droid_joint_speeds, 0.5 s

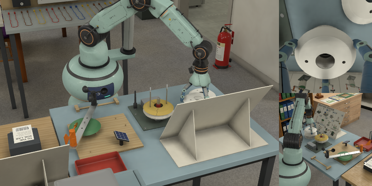R joints -39 41 84 -8 49 -17, 430 365 78, 0 0 -100, 50 87 0, 131, tips 0 -74 147, 63 36 147, -63 36 147. Torso joints 260. Base. Camera 1753 -447 979, -81 32 -49, 37 93 0

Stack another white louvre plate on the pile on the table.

[0.00, 0.07, -0.01, -0.01, -0.06, 0.01, 0.18, 0.000, 0.000, 0.000, 0.000, 0.000, 0.000, 0.000, 0.000, 0.000, 0.000, 0.000, 0.000, 0.000]
